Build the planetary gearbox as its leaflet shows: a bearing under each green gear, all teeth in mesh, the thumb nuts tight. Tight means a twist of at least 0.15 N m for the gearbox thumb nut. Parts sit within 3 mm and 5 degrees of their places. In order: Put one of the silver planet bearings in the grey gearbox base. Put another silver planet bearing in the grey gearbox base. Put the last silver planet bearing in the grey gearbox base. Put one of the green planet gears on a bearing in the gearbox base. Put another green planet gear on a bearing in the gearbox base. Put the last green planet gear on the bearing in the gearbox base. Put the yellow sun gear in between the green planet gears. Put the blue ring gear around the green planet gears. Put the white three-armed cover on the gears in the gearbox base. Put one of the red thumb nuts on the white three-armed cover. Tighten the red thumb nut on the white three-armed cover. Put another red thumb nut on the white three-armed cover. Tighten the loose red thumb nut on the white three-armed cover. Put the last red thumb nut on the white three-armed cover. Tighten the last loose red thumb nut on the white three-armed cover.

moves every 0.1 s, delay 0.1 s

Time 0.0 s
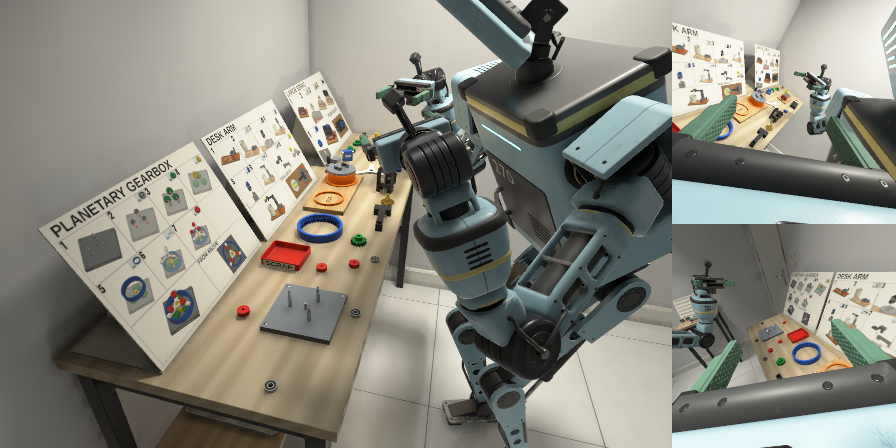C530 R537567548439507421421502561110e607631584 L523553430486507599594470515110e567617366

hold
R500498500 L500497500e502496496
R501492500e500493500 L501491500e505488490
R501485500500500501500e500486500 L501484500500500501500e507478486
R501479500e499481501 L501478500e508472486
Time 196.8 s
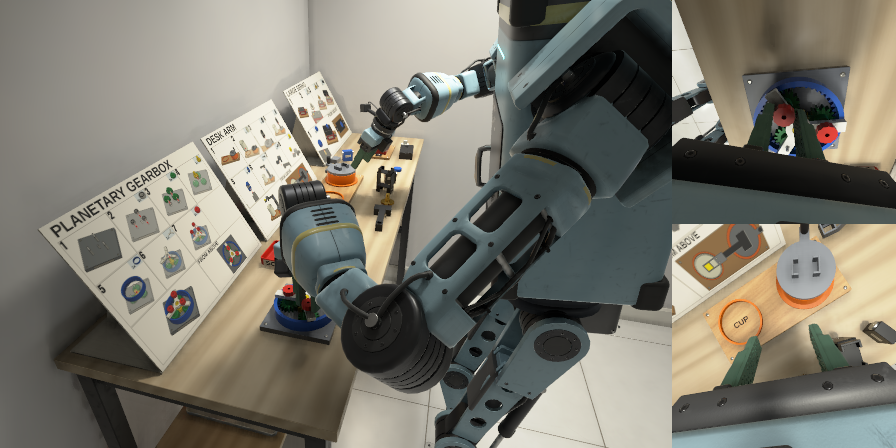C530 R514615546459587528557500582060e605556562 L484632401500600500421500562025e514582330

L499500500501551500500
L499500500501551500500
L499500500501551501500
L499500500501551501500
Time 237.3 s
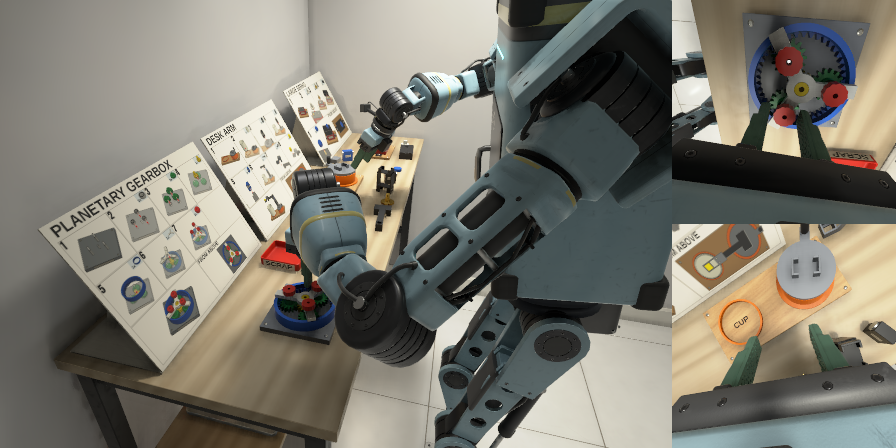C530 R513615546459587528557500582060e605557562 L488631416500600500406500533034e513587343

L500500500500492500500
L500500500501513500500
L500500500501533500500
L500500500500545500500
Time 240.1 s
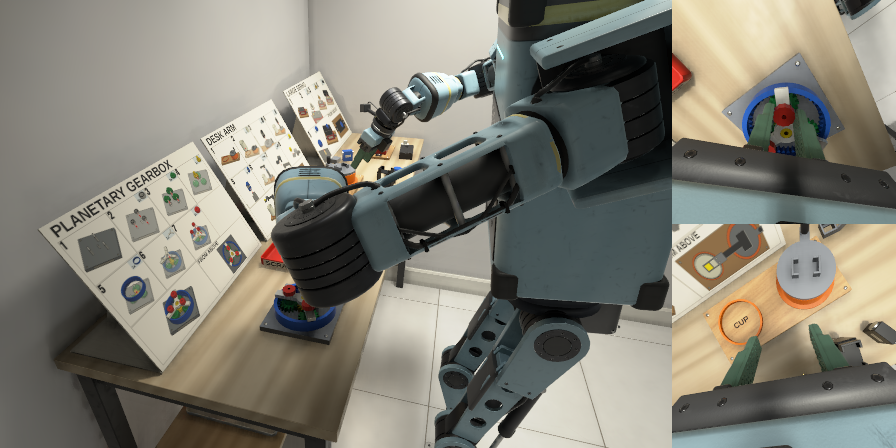C530 R513615546459587528557500582060e605557562 L488632415500600500544500410025e496560340

L500499500500516500500
L500499500500520500500
L500499500500521500500
L500499500501521500500
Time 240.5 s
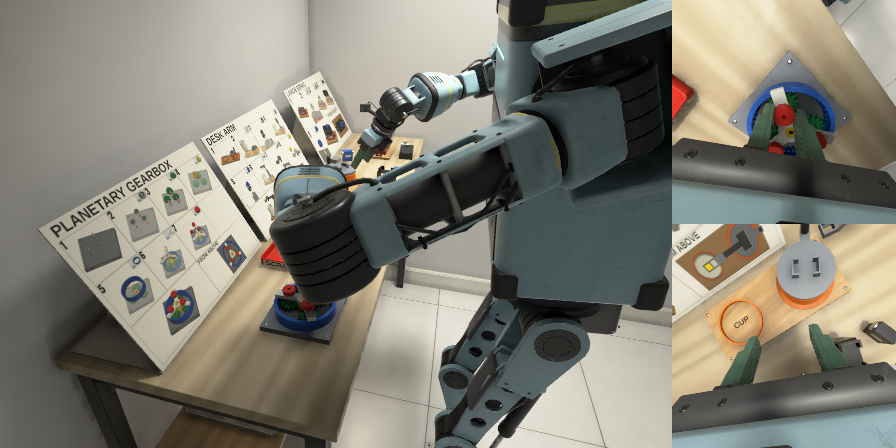C530 R513615546459587528557500582060e605556562 L488632415500600500523500403025e496559340

L500499500501520500500
L500499500500520500500
L500499500500521500500
L500499500500521500500
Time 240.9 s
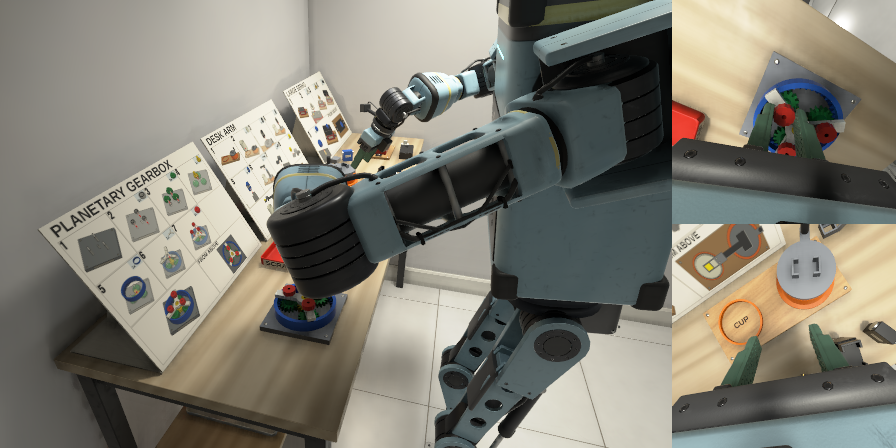C530 R513615546459587528557500582060e605556562 L488632415500600500493500400025e495558340

L500499500500519500500
L500499500500512500500
hold
hold
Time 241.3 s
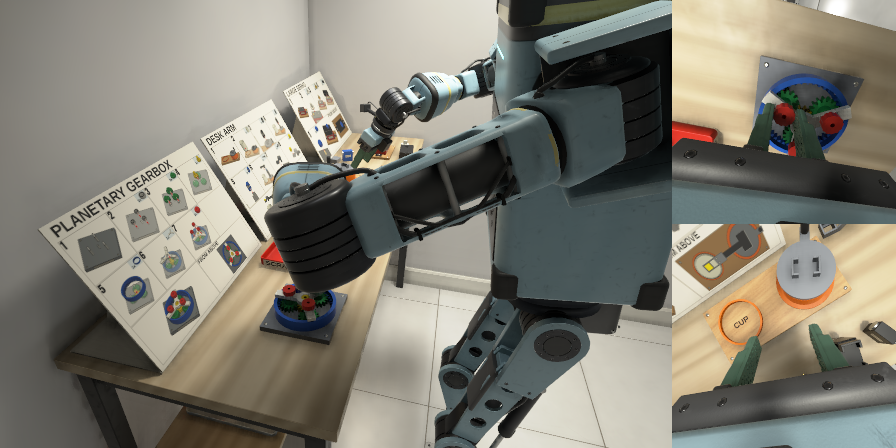C530 R513615546459587528557500582060e605557562 L488632415500600500471500404025e494556341

L500499500500508499500
L500499500500515499500
L500499500500518500500
L500499500501518500500
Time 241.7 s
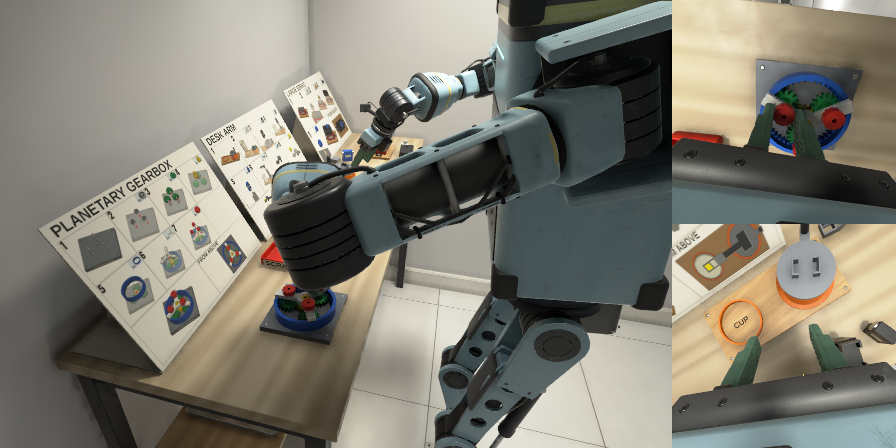C530 R513615546459587528557500582060e605557562 L488632415501600500458500409025e494556341

L500499500501512500500
L500500500500505500500
hold
hold
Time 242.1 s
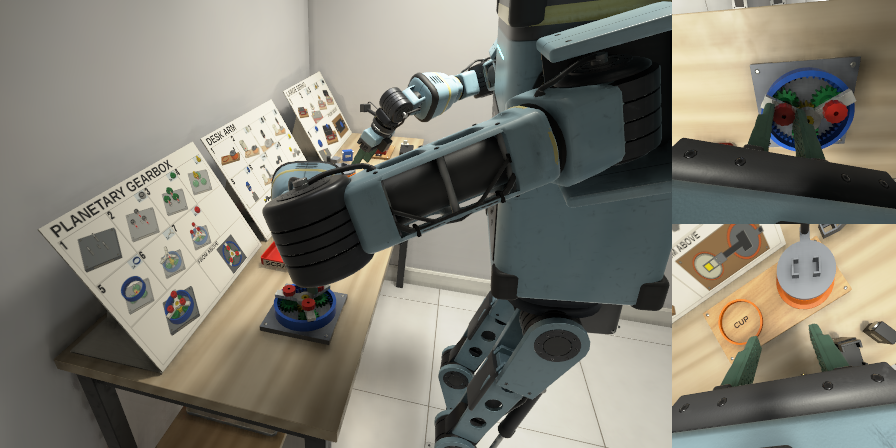C530 R513615546459587528557500582060e605557562 L488631415501600500446501416025e494555341

hold
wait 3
L500501500500508500500
L500501500500516500500
L501501500500520500500
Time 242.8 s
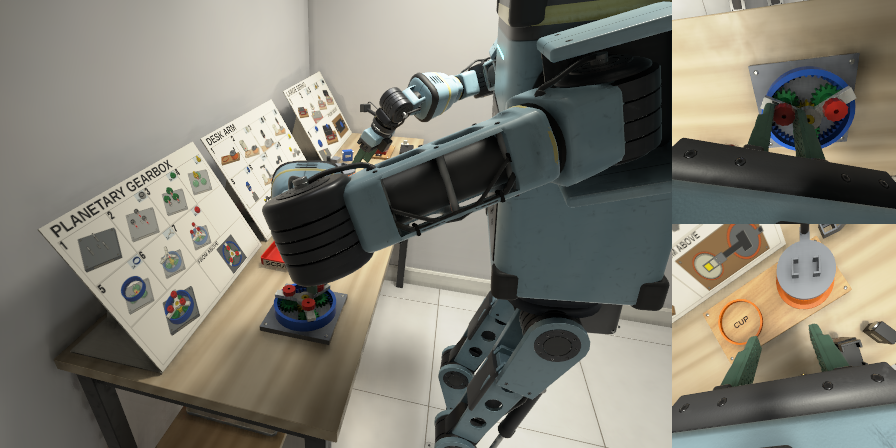C530 R513615546459587528557500582060e605557562 L488632415500600500440500420025e494555341

L501500500501518500500
L500500500501511500500
L500500501500505500500
hold
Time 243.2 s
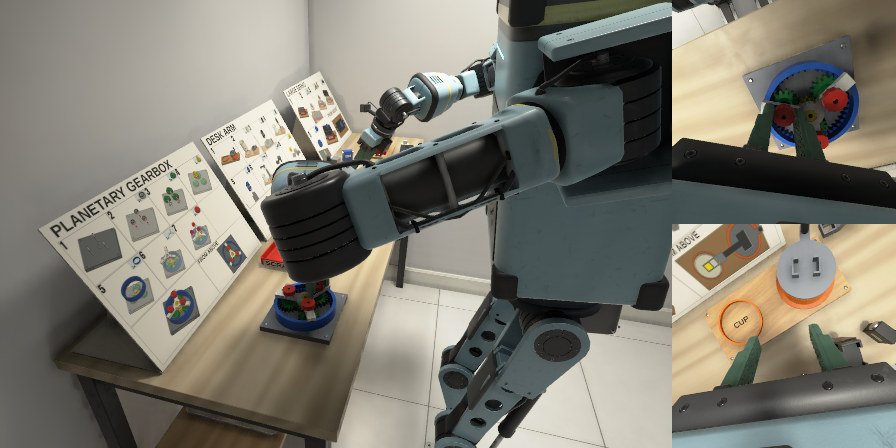C530 R513615546459587528557500582060e605557562 L488632415500600500425500434025e493554341

hold
L500500501501508500500
L500500501501514500500
L500500500500511500500
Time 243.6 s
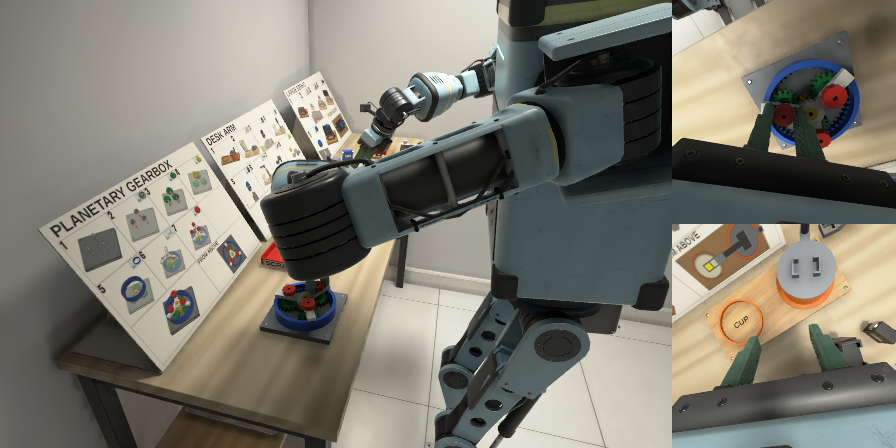C530 R513615546459587528557500582060e605557562 L488632415500600500420500440025e493554342

hold
hold
L500500500500508500500e498495501
L500500500500514500500
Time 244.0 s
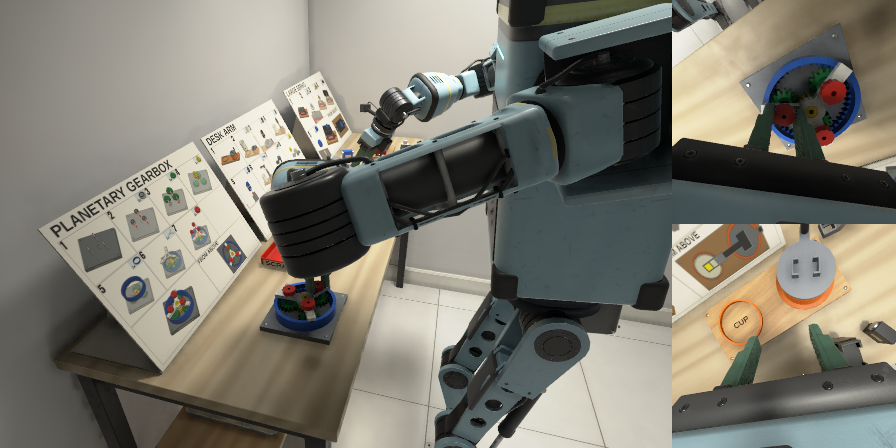C530 R513615546459587528557500582060e605557562 L488632415500600500416500446025e493553342

L500500500500511500500
hold
L500500501
hold
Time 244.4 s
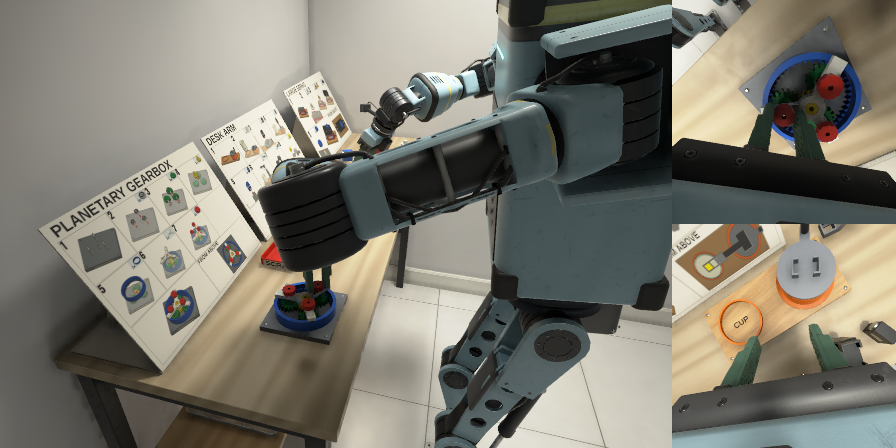C530 R513615546459587528557500582060e605557563 L488632415500600500410500457025e492552342

L500500501501499500515
L500500501501492500509
L500500500500482500500
L500500499499466500500
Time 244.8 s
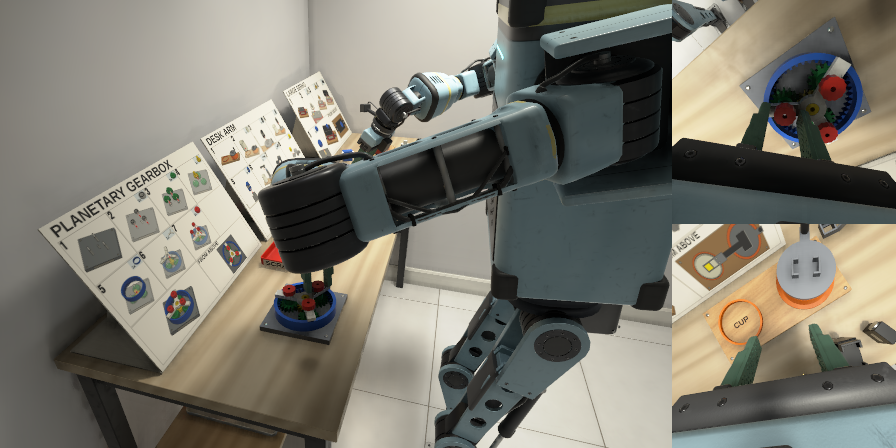C530 R513615546459587528557500582060e605557563 L488632416500600501414500449034e493552342

L500500499499453500500
L500501499499446500500
L500501500499445500500
L500500500499445500500
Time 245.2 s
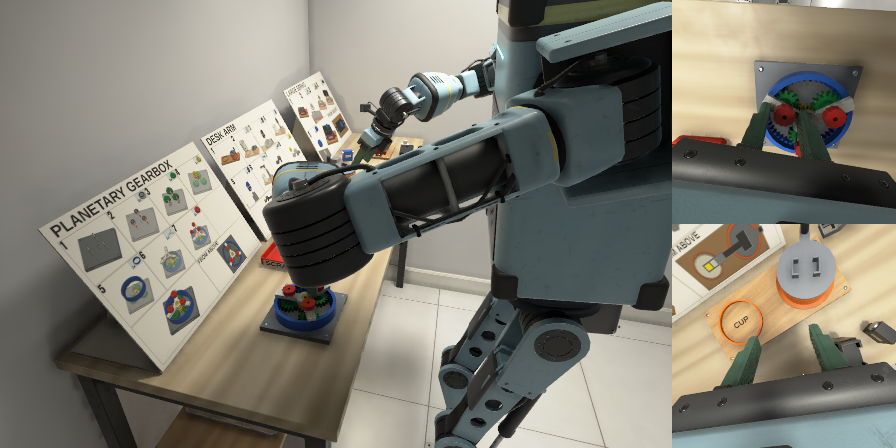C530 R513615546459587528557500582060e605557563 L488632416500600500466500406034e494555341

L500500500500447500500
L500500500500457500500
L500500500499470500478
L500500500499489500500
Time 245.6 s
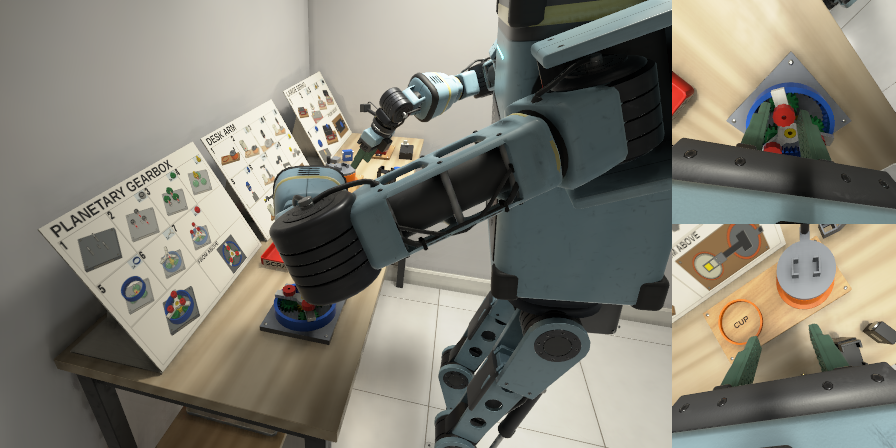C530 R513615546459587528557500582060e605557563 L488632416501600501534500406031e496559340

L500500500500503500500
L500500500500506500500
hold
L500500500500502500500
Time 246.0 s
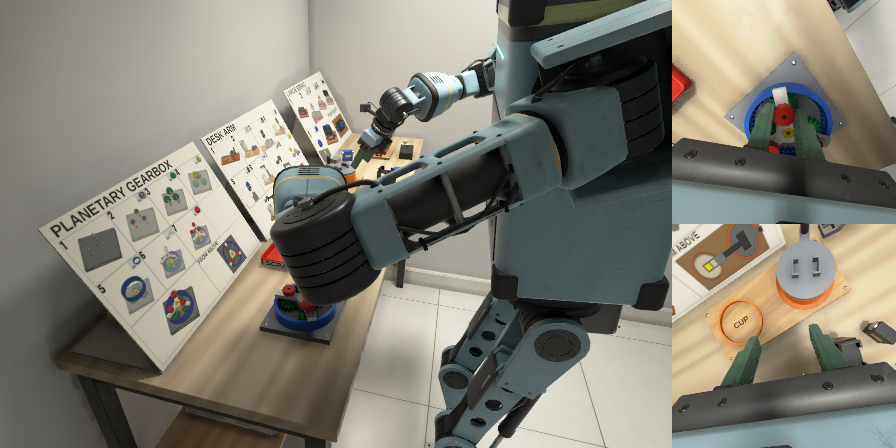C530 R513615546459587528557500582060e605557563 L488632415500600500536500407025e496560340

hold
hold
L500500500500508500500
L500500500501515500500
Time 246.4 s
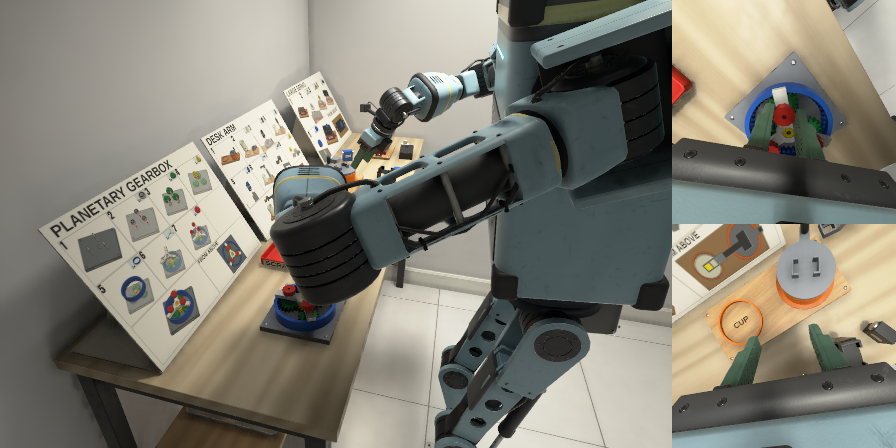C530 R513615546459587528557500582060e605557563 L488632415500600500534500406025e496560340

L501500500500512500500
hold
L500500500500501500500
hold
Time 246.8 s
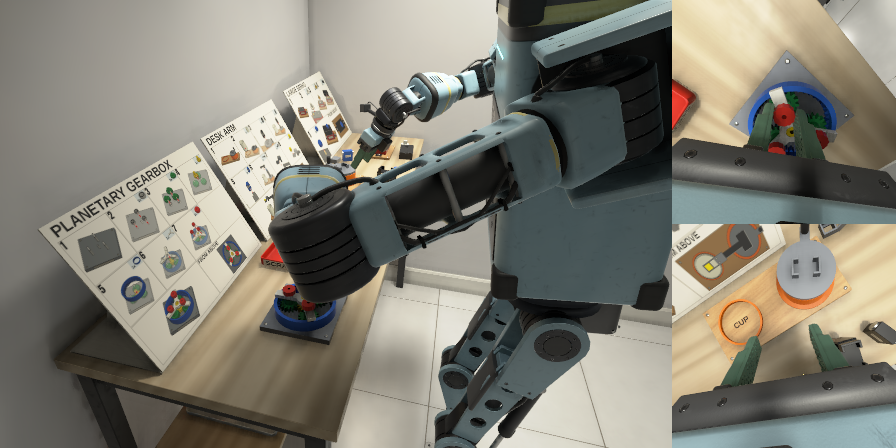C530 R513615546459587528557500582060e605557563 L488632415500600500521500402025e495559340

L500500500500500500515
L500500500500500500511
hold
hold
L500499500
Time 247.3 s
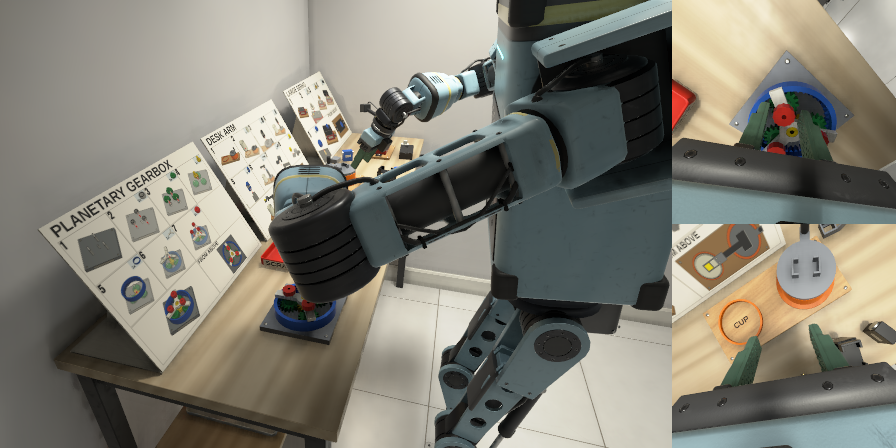C530 R513615546459587528557500582060e605557563 L488632415500600500521500402036e495559340

L500491500
L499482499500500501506
L493472493501500506500
L486467485502500510510
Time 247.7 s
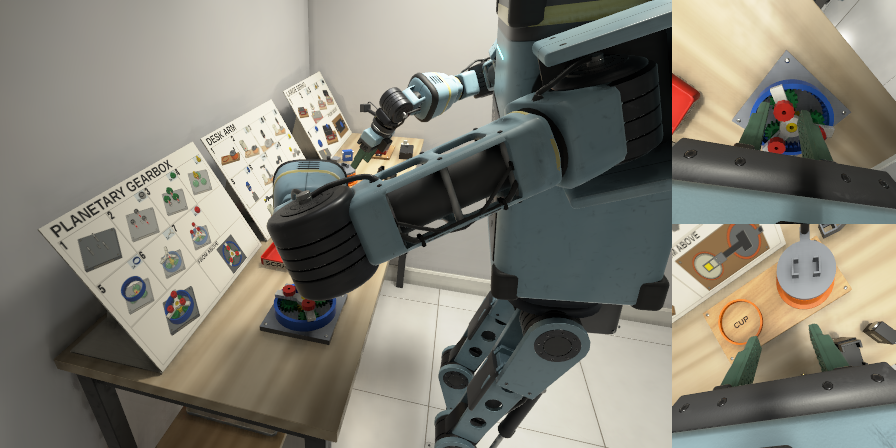C530 R513615546459587528557500582060e605557563 L488628415499600500521500402037e495557339

L477472473503500513500
L470482463503500513506
L467489458502500513500
L467492459502500514505
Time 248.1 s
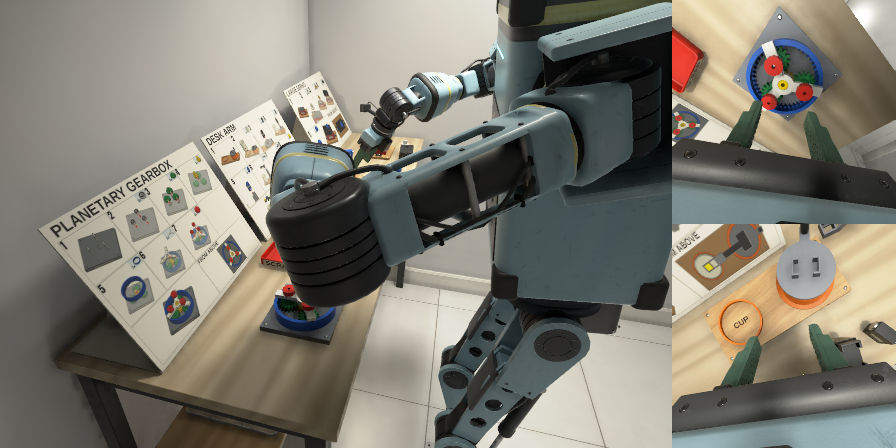C530 R513615546459587528557500582060e605556563 L479616405482598504521507402053e498550326

L469494460503500513500
L471494463502500512500
L478495472502500509500
L486497482501500506500
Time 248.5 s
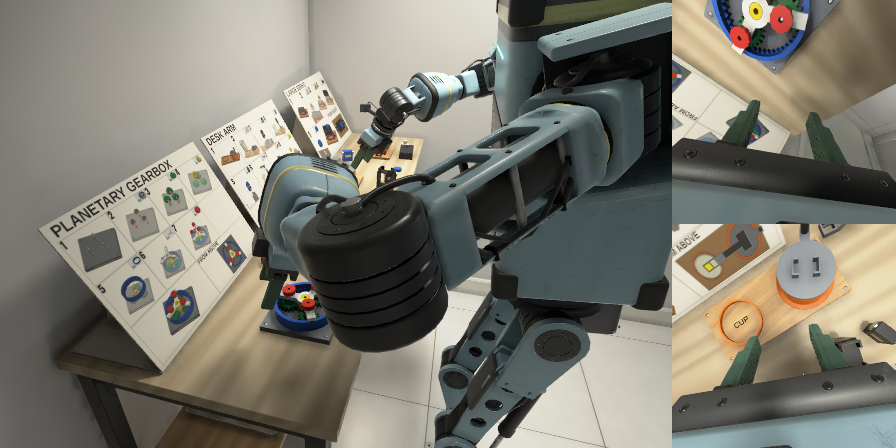C530 R513615546459587528557500582060e605556563 L466613387464593507518514403058e507546311

L493498491
L497499497500500501505
hold
L500500500500500501497
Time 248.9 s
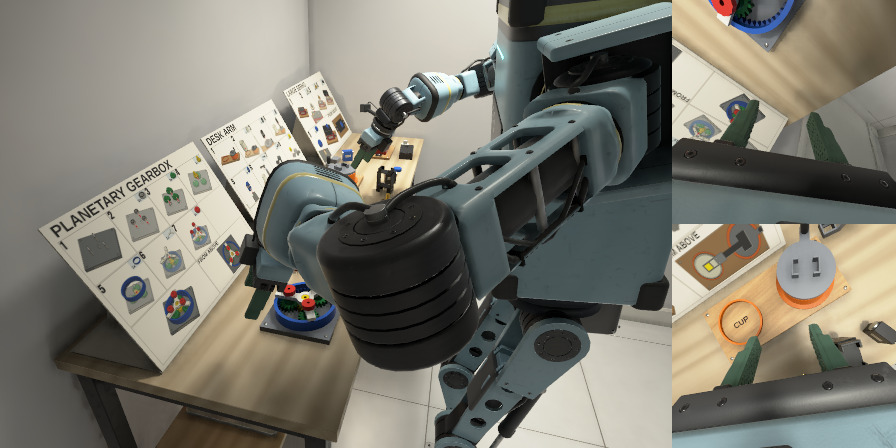C530 R513615546459587528557500582060e605556563 L462612382459591508517516403063e510545307

hold
hold
hold
hold
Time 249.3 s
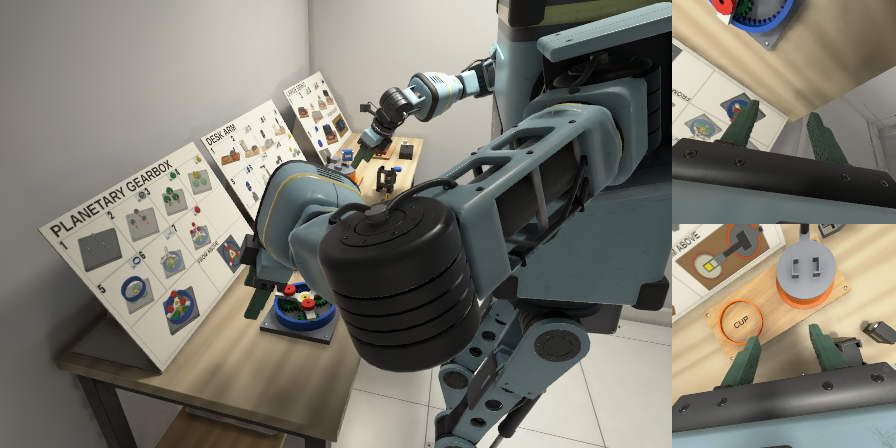C530 R513615546459587528557500582060e605557563 L462612382458590508517517403060e510545307

hold
hold
hold
hold
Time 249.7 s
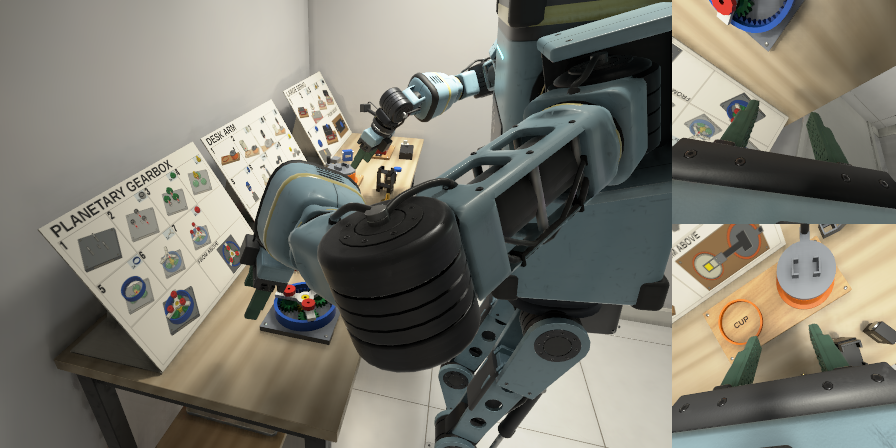C530 R513615546459587528557500582060e605557563 L462612382458591508517517403060e510545307

hold
hold
hold
hold
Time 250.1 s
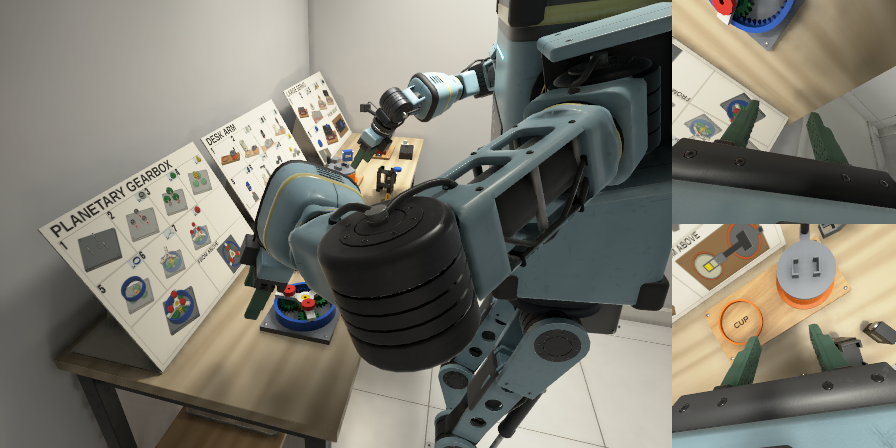C530 R513615546459587528557500582060e605557563 L462612382458591508517517403060e510545307

done
